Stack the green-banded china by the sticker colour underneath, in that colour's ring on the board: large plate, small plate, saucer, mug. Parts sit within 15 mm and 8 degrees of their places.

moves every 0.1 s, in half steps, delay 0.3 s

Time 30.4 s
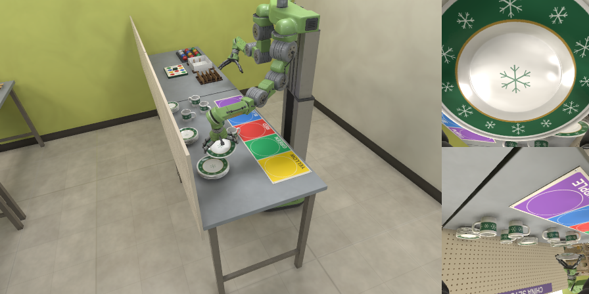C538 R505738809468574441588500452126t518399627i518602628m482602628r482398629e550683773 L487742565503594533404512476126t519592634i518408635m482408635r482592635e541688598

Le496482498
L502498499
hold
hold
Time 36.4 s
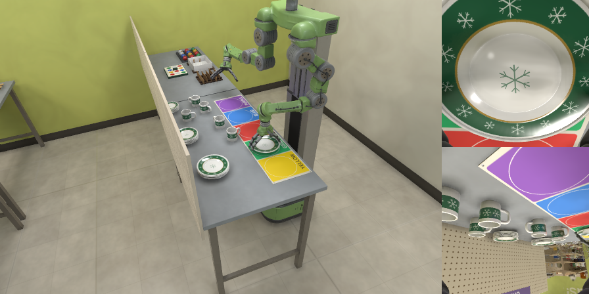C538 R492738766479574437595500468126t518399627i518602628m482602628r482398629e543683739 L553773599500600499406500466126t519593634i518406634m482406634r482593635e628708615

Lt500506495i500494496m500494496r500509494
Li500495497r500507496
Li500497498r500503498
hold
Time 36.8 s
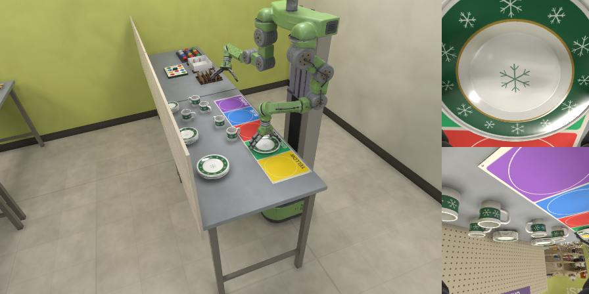C538 R492738766479574437595500468126t518399627i518602628m482602628r482398629e543683739 L553773599501600499406500466126t519596631i518403632m482402632r482596633e628708615

Lt500501500
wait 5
L501500494
hold
hold
hold
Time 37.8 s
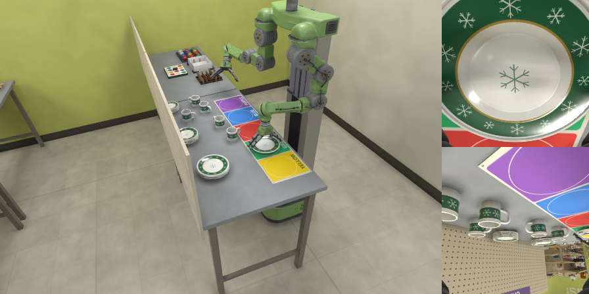C538 R492738766479574437595500468126t518399627i518602628m482602628r482398629e543683739 L553773599501600499406500466126t519601627i518398629m482398629r482602629e628708615

L502478499
L498454497
L483440487
L464438474
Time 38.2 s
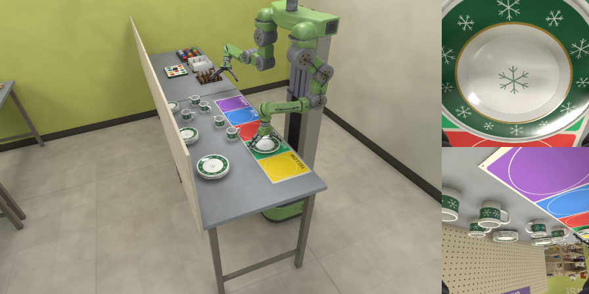C538 R492738766479574437595500468126t518399627i518602628m482602628r482398629e543683739 L553773598501600499406500466126t519601627i518398629m482398629r482602629e628708615

L439460460
L418484448
L409498442
L410500439501500502500
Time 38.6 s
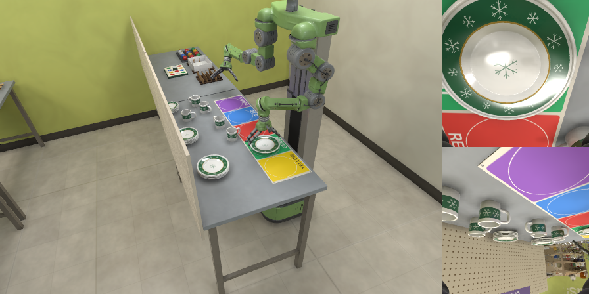C538 R492738766479574437595500468126t518399627i518602628m482602628r482398629e543683739 L549761596500600499406500466126t519601627i518398629m482398629r482602629e623707615

L411498441
L412498443
L413498444
L412500443
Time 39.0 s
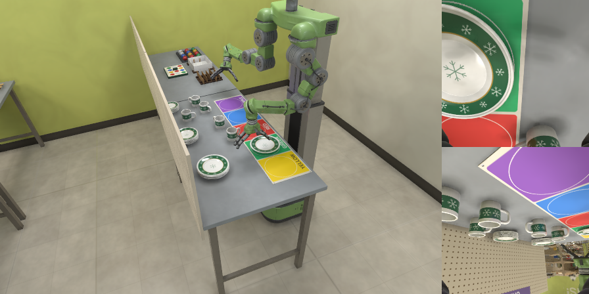C538 R492738766479574437595500468126t518399627i518602628m482602628r482398629e543683739 L530759584501600500406501466126t519601627i518398629m482398629r482602629e601710610

L412500443
L412500443
L413498444
L413498444
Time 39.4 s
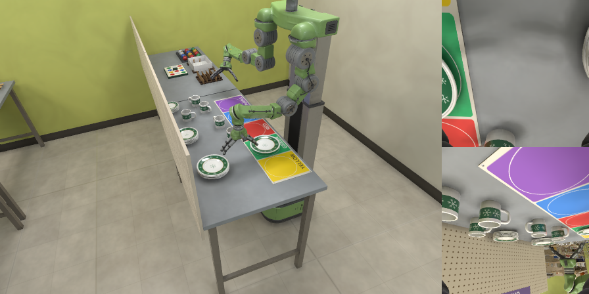C538 R492738766479574437595500468126t518399627i518602628m482602628r482398629e543683739 L511759572501600501406501466126t519601627i518398629m482398629r482602629e580709601

L414500446498502504500
L417500446
L427498454
L442498463
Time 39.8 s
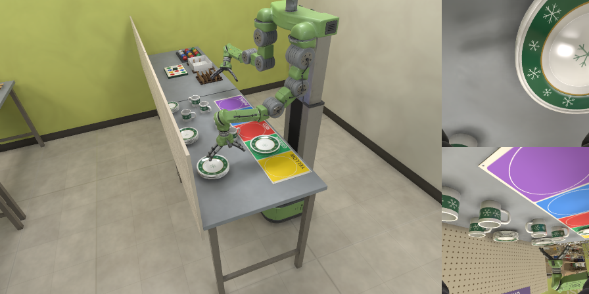C538 R492738766479574437595500468126t518399627i518602628m482602628r482398629e543683739 L489759559501600501406501467126t519601627i518398629m482398629r482602629e556701589

L469500481
hold
L503502500
hold
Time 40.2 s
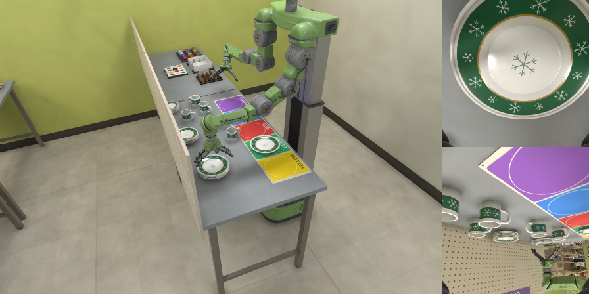C538 R492738766479574437595500468126t518399627i518602628m482602628r482398629e543683739 L474759550501600500406501467126t519601627i518398629m482398629r482602629e543693583

hold
L503510498500512500500
L503520498500524500500
L504530499501526502500
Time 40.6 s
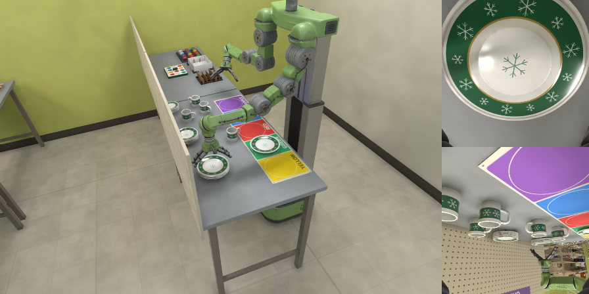C538 R492738766479574437595500468126t518399627i518602628m482602628r482398629e543683739 L474759550500600500406500467126t519601627i518398629m482398629r482602629e544693583

L504536499501524502500
L504534499500518500500
L502524499498512501500
L502512499
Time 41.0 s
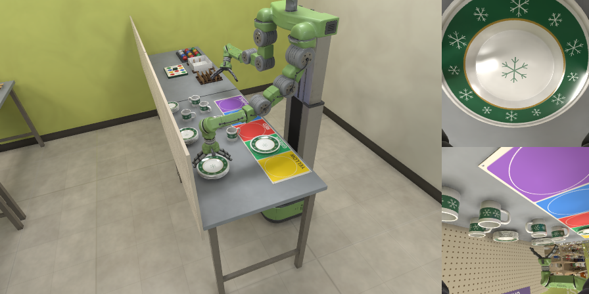C538 R492738766479574437595500468126t518399627i518602628m482602628r482398629e543683739 L474763549500600500402500480126t519601627i518398629m482398629r482602629e544694583

L503504500500502500500
hold
Lt500497502i500503502m500503502r500497502
Lt500491507i500510506m500510506r500490506
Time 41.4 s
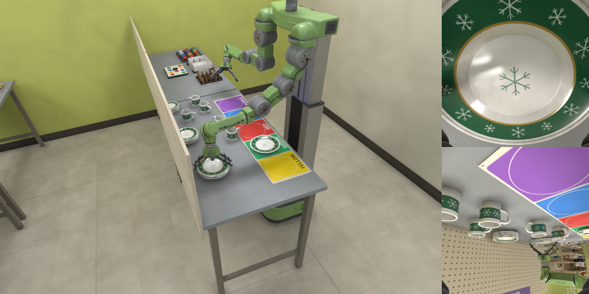C538 R492738766479574437595500468126t518399627i518602628m482602628r482398629e543683739 L474769549499600500401499490126t519601627i518398629m482398629r482602629e543694582

Lt500488509i500513507m500513508r500487508
Lt500488509i500511507m500513508r500488508
Lt500499500i500499499m500502501r500499500
Lt500497501i500505503m500507504r500495503
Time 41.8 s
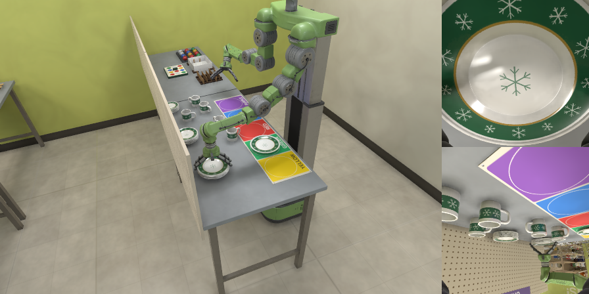C538 R492738766479574437595500468126t518399627i518602628m482602628r482398629e543683739 L474769550500600500400500490126t519598630i518402632m482402631r482598631e543694582

Lt500493504i500512507m500513508r500488507
Lt500490505i500514508m500516508r500485508
Lm500515508
Lr500487507
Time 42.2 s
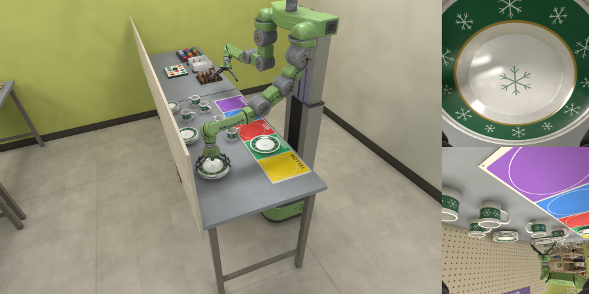C538 R492738766479574437595500468126t518399627i518602628m482602628r482398629e543683739 L474769550500600500400500490126t519593633i518406634m482406633r482594634e543694582

Lt499492505
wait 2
L503492498
L502482499
L502468499
L503454500501500502500
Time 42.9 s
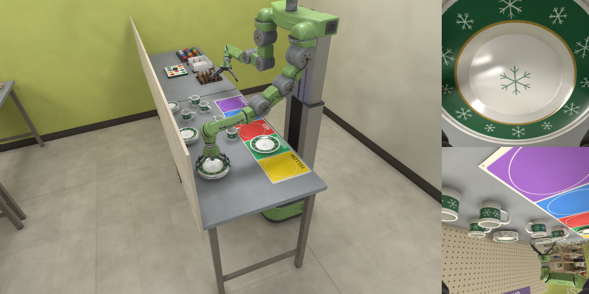C538 R492738766479574437595500468126t518399627i518602628m482602628r482398629e543683739 L474769550500600500400500490126t519592634i518408635m482407634r482592635e543694582

L509442509504500502500
L514434522510498500500
L525442546518496497500
L534450564525496497500
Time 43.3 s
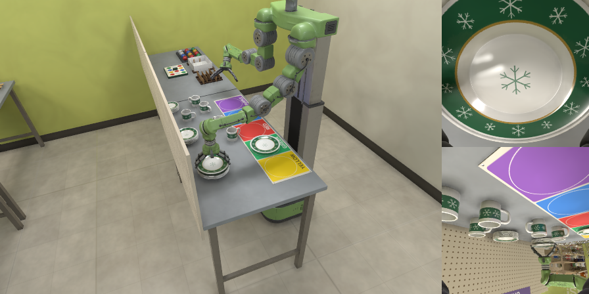C538 R492738766479574437595500468126t518399627i518602628m482602628r482398629e543683739 L474763550500600500400500490126t519592634i518408635m482407634r482592635e544694583

L540458577529494496500
L543460580532494497500
L540462577531494495500
L537466572529494496500
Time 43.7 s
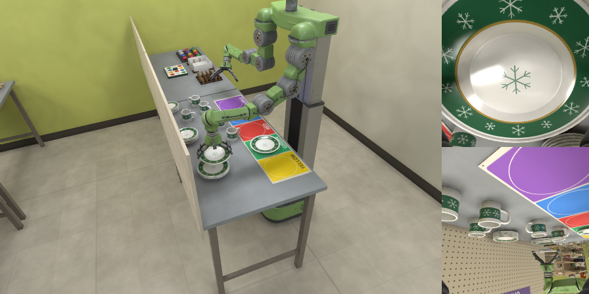C538 R492738766479574437595500468126t518399627i518602628m482602628r482398629e543683739 L479751559500599512401501488126t519592634i518408635m482408634r482592635e548694585

L532472561525496497500
L528478549521496495500
L517486527512498496500
L507494510506500498500
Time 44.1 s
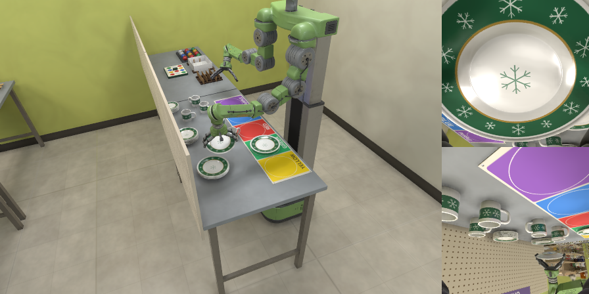C538 R492738766479574437595500468126t518399627i518602628m482602628r482398629e543683739 L488742578501594534402507484126t519592634i518408635m482408635r482592635e557695589

hold
hold
L509500523497500500500
L517502552494498499500
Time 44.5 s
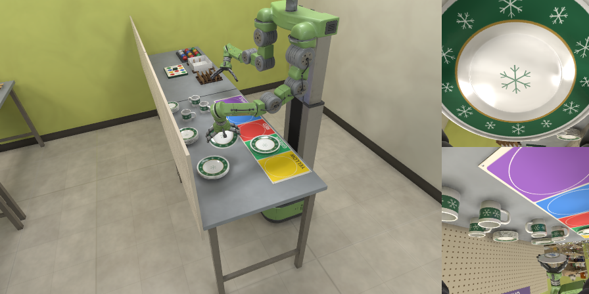C538 R492738766479574437595500468126t518399627i518602628m482602628r482398629e543683739 L490740583502591541402510483126t519592634i518408635m482408635r482592635e558695590

L525506576493498500500
L527506589490498500500
L527508596490496500500
L527510599490496500500
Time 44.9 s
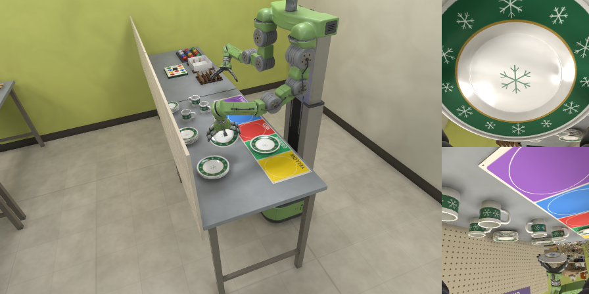C538 R492738766479574437595500468126t518399627i518602628m482602628r482398629e543683739 L492741588502592539402510482126t519592634i518408635m482408635r482592635e561696593

L529510599492496499500
L531508601492496499500
L531510601490496500500
L529508602490498500500
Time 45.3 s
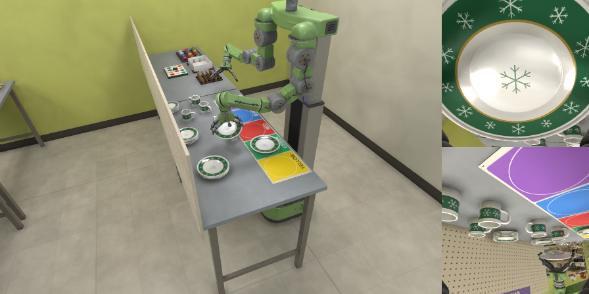C538 R492738766479574437595500468126t518399627i518602628m482602628r482398629e543683739 L498743612501595530403508478126t519592634i518408635m482408635r482592635e572704605

L528508601490498500500
L528508601490496500500
L529508602492496499500
L531508601492496499500
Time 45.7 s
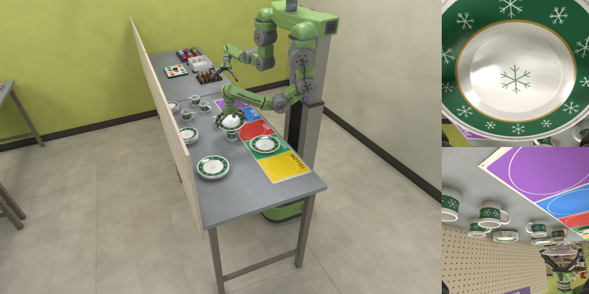C538 R492738766479574437595500468126t518399627i518602628m482602628r482398629e543683739 L503745631501597523403506475126t519592634i518408635m482408635r482592635e576708610

L529508599490496500500
L528508601490496500500
L529508602490496500500
L529510602490496500500
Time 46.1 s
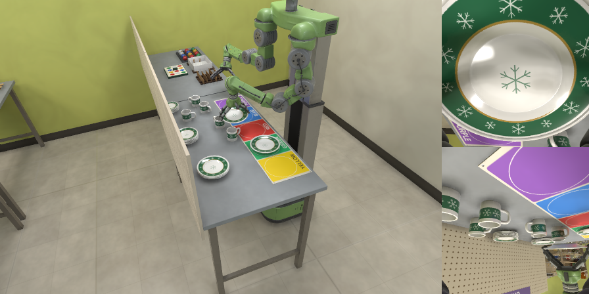C538 R492738766479574437595500468126t518399627i518602628m482602628r482398629e543683739 L509748653501599515404505472126t519592634i518408635m482408635r482592635e577710616

L527522596491498501500
L524536589493498500500
L519556568496498501500
L515568546497498500500
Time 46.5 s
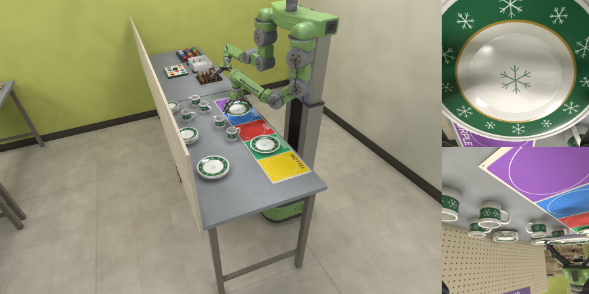C538 R492738766479574437595500468126t518399627i518602628m482602628r482398629e543683738 L515751675500600506405502468126t519592634i518408635m482408635r482592635e574709626

L509568523
L503558508
L502544499
L500530497501500502500t499494503i500509505m500510506r500491505
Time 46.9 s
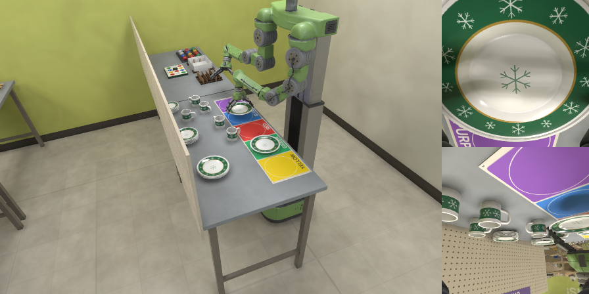C538 R492738766479574437595500468126t518399627i518602628m482602628r482398629e543683738 L520764691501600500406500467126t519592634i518408635m482408635r482592635e572711635

L500516497t500498501i500503502m500503502r500497502
Lt500501500i500499500m500499500r500501500
Lt500501499i500498499m500499499r500501499
Lt500502498i500498499m500498499r500502499
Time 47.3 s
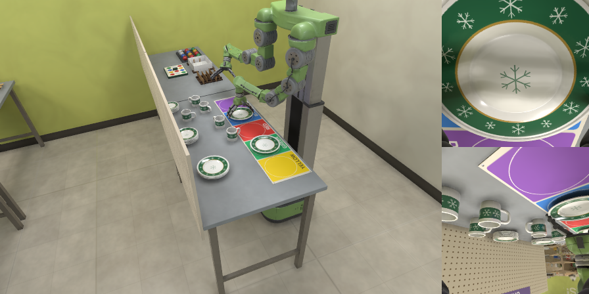C538 R492738766479574437595500468126t518399627i518602628m482602628r482398629e543683738 L520773692500600500406500467126t519593634i518408635m482408635r482592635e572712635

Lt500502498i500497499m500497499r500503499
Lt500506495i500494496m500493495r500507496
Li500494496m500494496r500506496
Lt500504497
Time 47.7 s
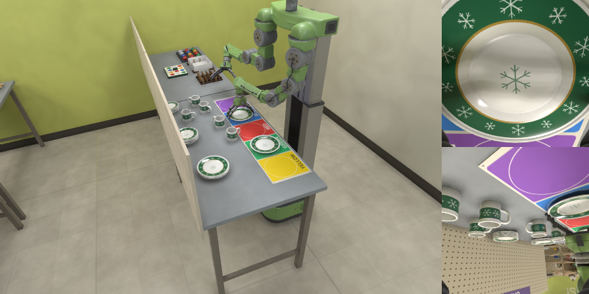C538 R492738766479574437595500468126t518399627i518602628m482602628r482398629e543683738 L520773692500600500406500467126t519594632i518406634m482406633r482594633e572712635

Li500497498m500497498r500502498
Li500499499
hold
hold
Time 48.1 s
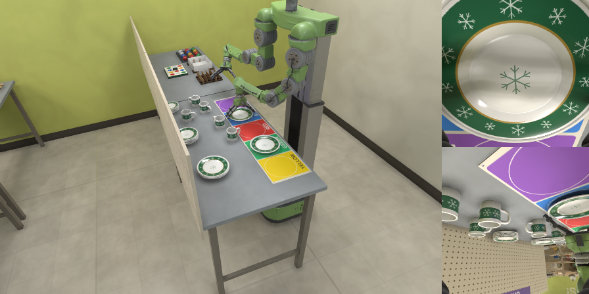C538 R492738766479574437595500468126t518399627i518602628m482602628r482398629e543683738 L520773692500600500406500467126t519601627i518398629m482398629r482601629e572712635

L502474499
L502446496
L497422485
L492416469
L484430440
L476454411
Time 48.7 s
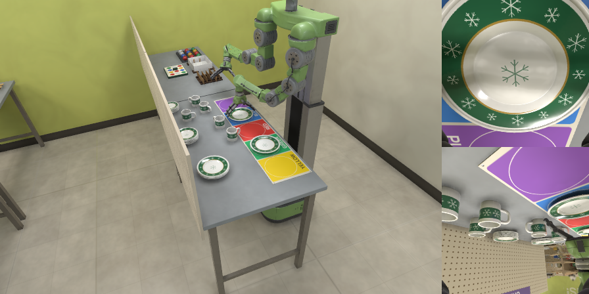C538 R492738766479574437595500468126t518399627i518602628m482602628r482398629e543683738 L520768692500600500406500467126t519601627i518398629m482398628r482601629e572711635

L470476396
L468490390
L467498388
L468500390
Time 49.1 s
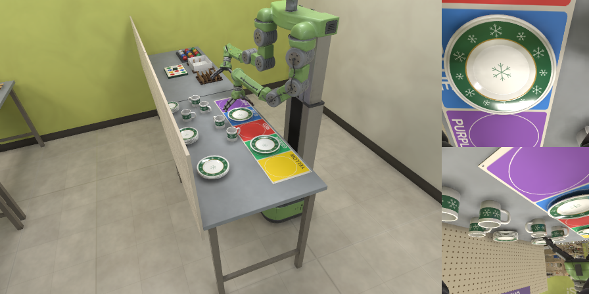C538 R492738766479574437595500468126t518399627i518602628m482602628r482398629e543683738 L515753677500600501406500467126t519601627i518398629m482398628r482601629e573709627

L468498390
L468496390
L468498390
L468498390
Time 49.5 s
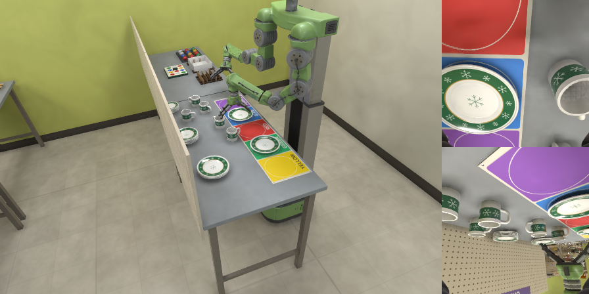C538 R492738766479574437595500468126t518399627i518602628m482602628r482398629e543683739 L509752656500600501406500467126t519601627i518398629m482398628r482601629e574709620

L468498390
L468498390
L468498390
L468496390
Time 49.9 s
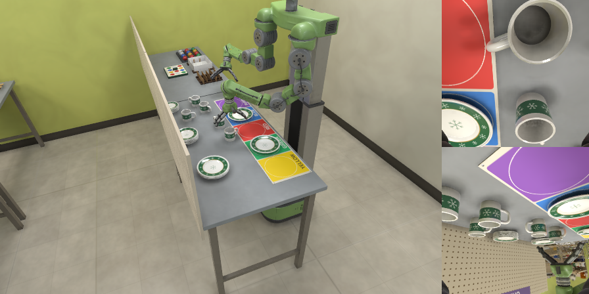C538 R492738766479574437595500468126t518399627i518602628m482602628r482398629e543683739 L500751630500600501406501467126t519601627i518398629m482398628r482601629e572708613

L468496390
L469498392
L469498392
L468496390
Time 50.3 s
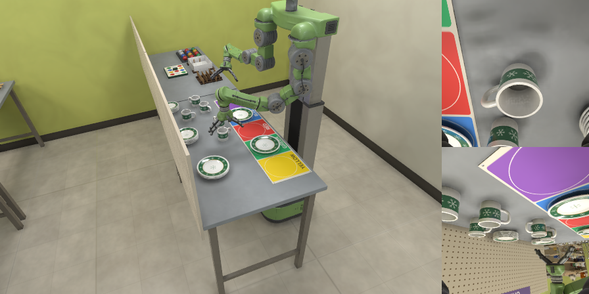C538 R492738766479574437595500468126t518399627i518602628m482602628r482398629e543683739 L492751607500600501406501467126t519601627i518398629m482398628r482601629e566706607

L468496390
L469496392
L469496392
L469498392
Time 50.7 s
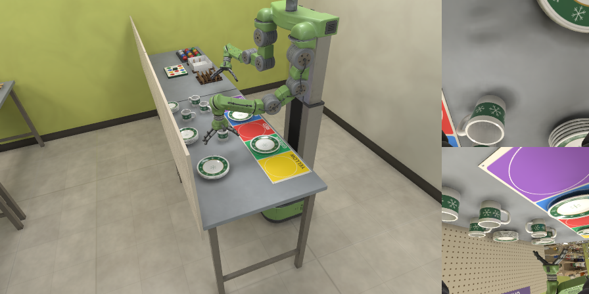C538 R492738766479574437595500468126t518399627i518602628m482602628r482398629e543683739 L486751586500600501406501467126t519601627i518398629m482398628r482601629e560703601

L470510396
L474524408
L484544443
L494556475
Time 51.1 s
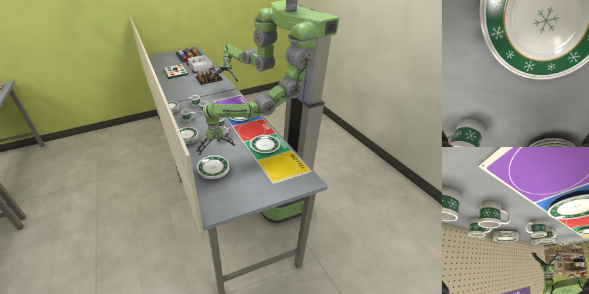C538 R492738766479574437595500468126t518399627i518602628m482602628r482398629e543683739 L478751560501600501406501467126t519601627i518398629m482398628r482601629e547695587

L499540496
L501514502
hold
hold
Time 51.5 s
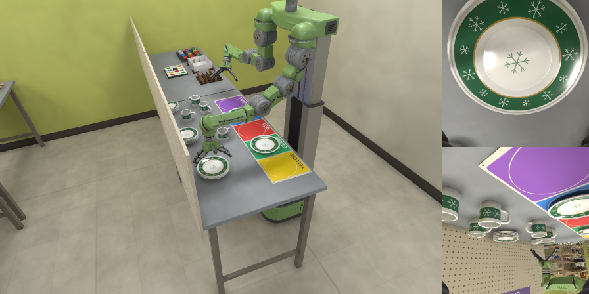C538 R492738766479574437595500468126t518399627i518602628m482602628r482398629e543683739 L474759549501600501406501467126t519601627i518398629m482398628r482601629e544694582

hold
hold
L502520499500486500500
L502540499500474500500
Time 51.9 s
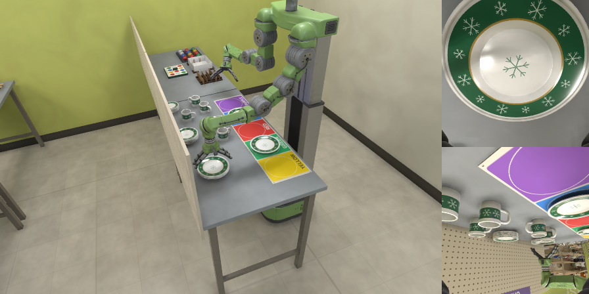C538 R492738766479574437595500468126t518399627i518602628m482602628r482398629e543683739 L474761549500600500406500467126t519601627i518398629m482398628r482601629e544695583

L502542499500478500500
L502534499500486500500
L502520499498492501500
hold
